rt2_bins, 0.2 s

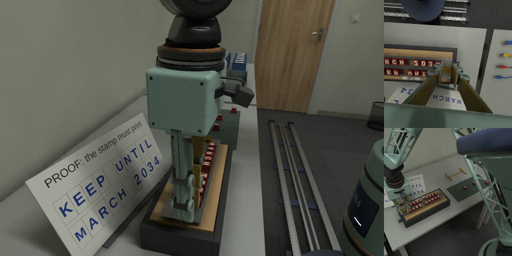R 582 303 109, 0 0 -100, 8 100 0, 25. Base. Camera 512 624 413, 18 -88 -43, -98 -21 3

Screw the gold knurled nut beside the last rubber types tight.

0 129 128 128 129 128 122 229 128 128 128
